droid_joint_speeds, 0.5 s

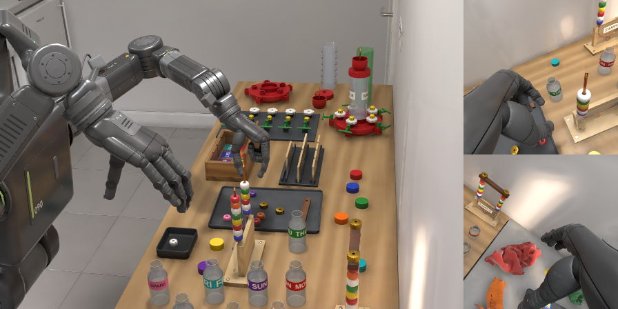R joints 134 58 -78 98 -87 103 -140, 436 -302 432, 0 0 -100, 100 0 0, 96, tips 15 -12 123, 21 106 124, 4 106 125, -13 107 122, -28 104 102. L joints 120 69 -109 117 81 -51 60, 489 234 181, 0 -34 -94, -100 1 0, 16, tips 15 -25 124, 16 -69 126, 6 -43 74, -10 -40 65, -22 -39 59. Torso joints 234. Base. Camera 745 -1081 914, -20 87 -46, 98 20 -5

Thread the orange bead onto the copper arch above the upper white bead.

[0.00, 0.00, 0.00, 0.00, 0.00, 0.00, 0.00, 0.00, 0.000, 0.000, 0.000, 0.000, 0.000, 0.000, 0.000, 0.000, 0.000, 0.000, 0.000, 0.000, 0.000, 0.000, 0.000, -0.31, 0.22, -0.22, -0.24, -0.01, 0.48, -0.49, 0.84, 0.000, 0.000, 0.000, 0.000, 0.000, 0.000, 0.000, 0.000, 0.000, 0.000, 0.000, 0.002, 0.000, 0.000, 0.000, 0.000, 0.000, 0.000, 0.000]
